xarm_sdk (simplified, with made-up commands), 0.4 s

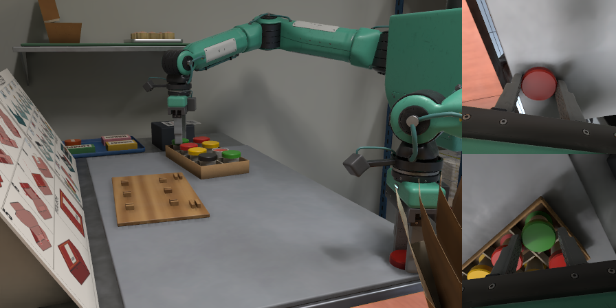R 681 -302 69, 0 -1 -100, -24 -97 1, 53. L 399 413 24, 0 0 -100, -22 -98 0, 48. Base. Camera 770 993 332, -17 -96 -23, -98 18 0
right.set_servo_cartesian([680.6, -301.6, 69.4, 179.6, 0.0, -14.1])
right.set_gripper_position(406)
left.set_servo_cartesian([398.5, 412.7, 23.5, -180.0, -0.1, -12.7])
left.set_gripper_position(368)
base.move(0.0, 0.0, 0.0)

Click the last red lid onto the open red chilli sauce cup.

right.set_servo_cartesian([680.9, -300.6, 81.5, 179.7, 0.0, -14.1])
left.set_servo_cartesian([398.7, 412.8, 23.1, -180.0, -0.1, -12.7])
left.set_gripper_position(290)
